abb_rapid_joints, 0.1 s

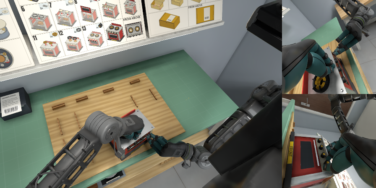R joints 35 48 -112 115 -104 -65 73, 322 -35 110, 97 23 -11, -13 82 55, 3, tips 15 32 125, 16 58 125, 7 43 68, -10 41 60. L joints 38 47 -63 126 65 -59 -17, 351 32 141, 1 -5 -100, -11 99 -5, 0, tips 16 -42 123, 23 -50 125, 7 -49 125, -10 -42 58. Torso joints 540. Base. Camera 113 222 798, 48 -39 -79, -55 -83 9
T_ROB_R: MoveAbsJ [34.9,47.9,-111.9,114.7,-103.8,-64.8,72.9], vmax, fine, tool0;
T_ROB_R: g_MoveTo 3.3;
T_ROB_R: Set_thumb [15.2,32.4,125.2];
T_ROB_R: Set_index [15.8,57.9,125.4];
T_ROB_R: Set_middle [6.6,43.5,68.0];
T_ROB_R: Set_ring [-10.1,41.4,60.1];
T_ROB_L: MoveAbsJ [38.4,46.5,-63.5,126.3,65.5,-58.8,-17.2], vmax, fine, tool0;
T_ROB_L: g_MoveTo 0.0;
T_ROB_L: Set_thumb [15.7,-42.4,123.4];
T_ROB_L: Set_index [23.5,-49.6,125.5];
T_ROB_L: Set_middle [6.7,-49.0,124.9];
T_ROB_L: Set_ring [-9.9,-42.5,57.7];
Set_torso [539.5];
Set_base [0.0,0.0,0.0];

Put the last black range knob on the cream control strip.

T_ROB_R: MoveAbsJ [34.8,48.2,-111.7,115.3,-103.1,-64.6,71.8], vmax, fine, tool0;
T_ROB_R: g_MoveTo 0.0;
T_ROB_R: Set_thumb [16.2,39.0,123.8];
T_ROB_R: Set_index [16.2,53.2,124.2];
T_ROB_R: Set_middle [6.5,43.4,68.0];
T_ROB_R: Set_ring [-10.1,40.7,59.8];
T_ROB_L: MoveAbsJ [37.3,46.3,-64.3,125.3,64.5,-57.6,-17.9], vmax, fine, tool0;
T_ROB_L: Set_thumb [15.2,-47.1,121.9];
T_ROB_L: Set_index [23.2,-47.8,123.9];
T_ROB_L: Set_middle [5.7,-46.7,123.4];
T_ROB_L: Set_ring [-9.9,-42.3,58.0];
Set_torso [538.5];
Set_base [0.2,0.0,0.0];
